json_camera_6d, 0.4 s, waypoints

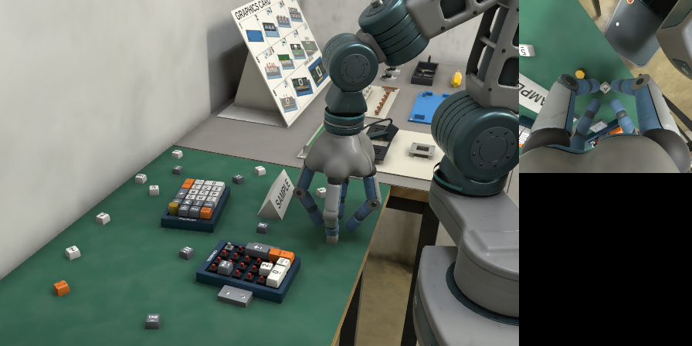R 123 74 921, -2 89 46, -27 44 -86, 32, tips 0 -26 158, 26 0 158, 0 25 157, -26 0 157. Base. Camera 530, 1 -89 -46
{"arm": {"position": [0.123, 0.074, 0.921], "rotation": [0.961, 0.140, -0.237, -0.275, 0.435, -0.857], "gripper": 0.032, "thumb": [0.000, -0.026, 0.158], "index": [0.026, 0.000, 0.158], "middle": [0.000, 0.025, 0.157], "ring": [-0.026, 0.000, 0.157]}, "base": [0.000, 0.000, 0.000]}

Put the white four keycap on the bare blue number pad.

{"arm": {"position": [0.122, 0.096, 0.932], "rotation": [0.962, 0.131, -0.241, -0.274, 0.438, -0.856], "gripper": 0.022, "thumb": [0.000, -0.021, 0.158], "index": [0.020, 0.000, 0.157], "middle": [0.000, 0.021, 0.157], "ring": [-0.015, 0.000, 0.157]}, "base": [0.000, 0.000, -0.001]}
